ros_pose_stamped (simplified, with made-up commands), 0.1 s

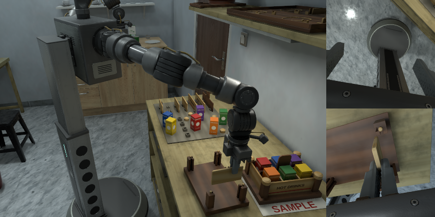R 208 -815 173, 1 1 -100, -43 -90 -1, 5. L 338 189 421, 0 0 -100, 0 -100 0, 110. Base. Camera -393 -1201 770, 53 71 -46, 79 -61 -2
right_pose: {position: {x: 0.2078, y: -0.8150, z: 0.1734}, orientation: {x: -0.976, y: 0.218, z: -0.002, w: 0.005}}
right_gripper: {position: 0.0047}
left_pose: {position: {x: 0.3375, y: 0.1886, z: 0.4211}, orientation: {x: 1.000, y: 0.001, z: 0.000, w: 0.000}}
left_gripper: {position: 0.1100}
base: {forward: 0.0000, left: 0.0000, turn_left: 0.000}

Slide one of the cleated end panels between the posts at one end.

right_pose: {position: {x: 0.2045, y: -0.8256, z: 0.1601}, orientation: {x: -0.980, y: 0.201, z: -0.001, w: 0.001}}
right_gripper: {position: 0.0004}
left_pose: {position: {x: 0.3378, y: 0.1890, z: 0.4208}, orientation: {x: 1.000, y: 0.001, z: 0.000, w: 0.000}}
